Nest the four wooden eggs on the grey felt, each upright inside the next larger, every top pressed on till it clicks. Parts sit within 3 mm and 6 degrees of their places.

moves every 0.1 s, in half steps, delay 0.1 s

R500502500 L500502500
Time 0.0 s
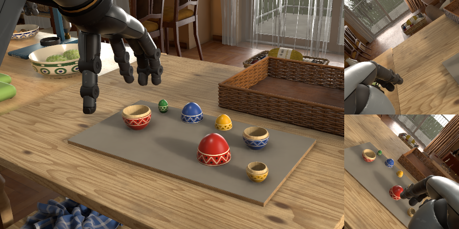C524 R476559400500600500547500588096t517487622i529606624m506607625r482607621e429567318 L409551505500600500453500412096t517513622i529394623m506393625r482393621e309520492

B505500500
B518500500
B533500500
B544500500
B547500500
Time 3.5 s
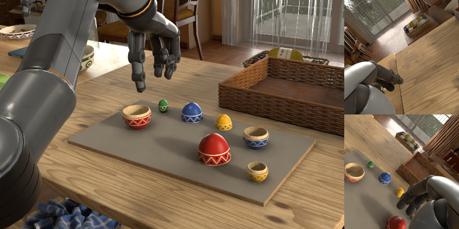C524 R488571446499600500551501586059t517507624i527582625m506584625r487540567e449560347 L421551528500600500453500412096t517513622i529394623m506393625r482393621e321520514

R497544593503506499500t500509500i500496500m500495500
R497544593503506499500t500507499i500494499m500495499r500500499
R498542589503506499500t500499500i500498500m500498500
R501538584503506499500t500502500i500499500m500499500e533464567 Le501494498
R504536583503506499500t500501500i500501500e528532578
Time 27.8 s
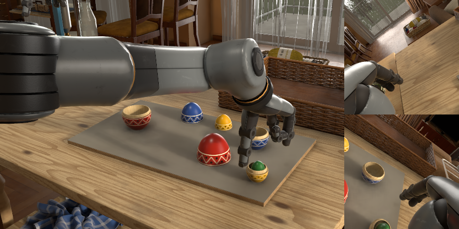C524 R537604435499600502575499566092t517494623i529601625m506603625r487540566e457538355 L421551528500600500453500412096t517513622i529394623m506393625r482393621e321520514

R482498584502502497500t500510500i499490500m500489500
R483500593502502494500t500506500i499489500m500488500
R483504593502502494500t500507500i500499500m500499500
R482506595503502495500t500502500i500501500m500499500
R482508595503502495500t500501500i500497500m500496500
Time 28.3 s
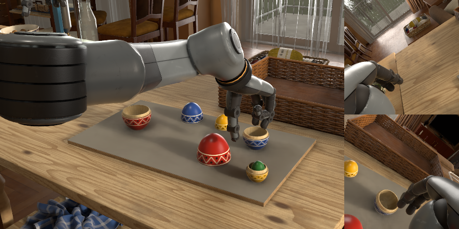C524 R533603456502600503576496565058t517511624i527585625m506586625r487540566e462544365 L421551528500600500453500412096t517513622i529394623m506393625r482393621e321520514

R480510594503502495500t500502500i500496500m500496500
R479510596503502495500t500499500i500500499m500499500
R480514594t500499500i500501500m500499500
R481516592502502497500t500503500i500498500m500497500
R483516577503502495500t499500500i500498500m500499500
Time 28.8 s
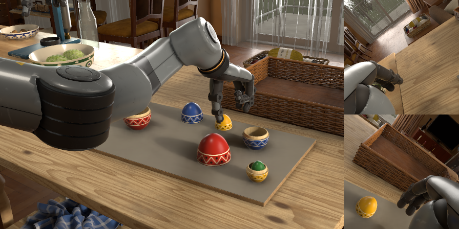C524 R528605482506600505577493564056t517512624i527585624m506584625r487540566e465560383 L421551528500600500453500412096t517513622i529394623m506393625r482393621e321520514

R486514558t500499500i500497500m500499500
R492510531i500499500
R498506511501500498500t500499500
R501504498
L501502498
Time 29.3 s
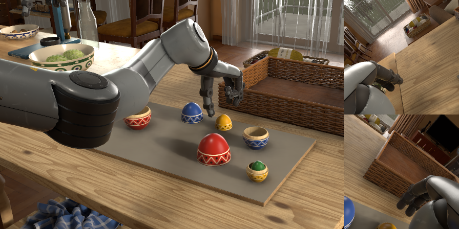C524 R525608495508600506577490563054t517511624i527582625m506582625r487540566e464565395 L421551528500600500453500411096t517513622i529394623m506393625r482393621e321520514

hold
R499502502
R501506503t500504500i500496500m500496500 L497502501
R502520501t500503500i500498500m500498500
R502530501t500501500
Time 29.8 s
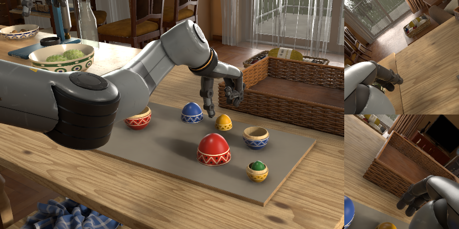C524 R525608495508599506577490563054t517512624i527582625m506582625r487540566e464566395 L421551528500600500453500412096t517513622i529394623m506393625r482393621e321520514

R502538501500502500500t500501500i500499500m500499500
R502536501t500505500i500497500m500497499r500500499
R500530500t500500499i500499500m500499500r500500501
R500518500t500504500i500498500m500497500r500501500
R500510500t500499500i500499500m500500501r500500501
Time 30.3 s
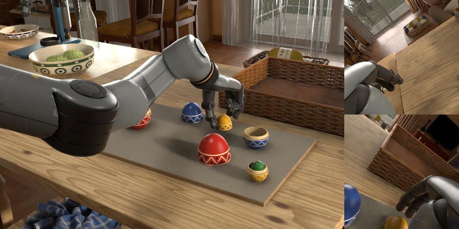C524 R526617495508600506578490562045t517516624i526578625m506578624r487540566e463569396 L421552528500600500453500412096t517513622i529394623m506393625r482393621e321520514

Rm500500499
Rt500499500m500501500
hold
Rt500504500i500496500m500495500
Rt500510500i499490500m500489500
R498502499t500512500i499488500m500488500
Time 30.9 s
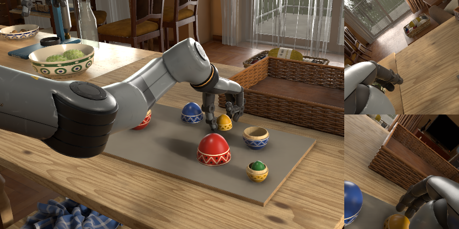C524 R526618495508600506578490562043t517517623i526576625m506577625r487540567e462570396 L421551528500600500453500412096t517513622i529394623m506393625r482393621e321520514

Rt500502500i500499500m500499500
Rt501506498i500499499m500499498r500500498
Rt501513497i500496498m500497497r500500497
Rt501515496i499493498m500494497r500500497
Rt501515497i499491498m500493498r500500497
